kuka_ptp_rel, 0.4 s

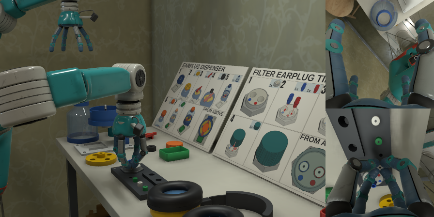R joints 116 117 -100 121 -74 90 89, 341 -482 48, 1 0 -100, -44 90 0, 7, tips 0 -10 122, 11 0 122, 0 10 122, -9 0 122. L joints 158 25 -115 50 -23 105 -40, 418 2 327, 0 0 -100, 0 -100 0, 126, tips 0 73 123, 73 0 123, 0 -73 123, -73 0 123. Torso joints 235. Base. Camera -120 -1205 341, 61 77 -18, 79 -62 -1

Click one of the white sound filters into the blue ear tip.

R: PTP_REL {A1 1.33, A2 -6.77, A3 3.66, A4 -1.19, A5 3.34, A6 1.83, A7 1.08}
R: GRIP(0.0)
L: PTP_REL {A1 0.06, A2 -0.03, A3 0.02, A4 0.02, A5 0.02, A6 0.01, A7 0.06}
